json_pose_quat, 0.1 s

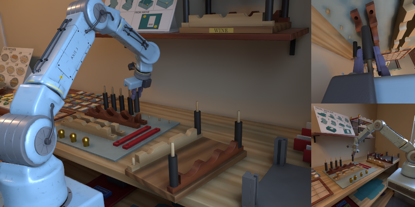R 658 179 143, 5 37 -93, -99 11 0, 22. Camera -258 -655 492, 74 60 -30, 61 -79 -6
{"arm": {"position": [0.658, 0.179, 0.143], "rotation": [0.144, -0.654, 0.732, 0.126], "gripper": 0.022}}

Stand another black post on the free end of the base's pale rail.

{"arm": {"position": [0.615, 0.149, 0.150], "rotation": [0.135, -0.677, 0.711, 0.131], "gripper": 0.000}}
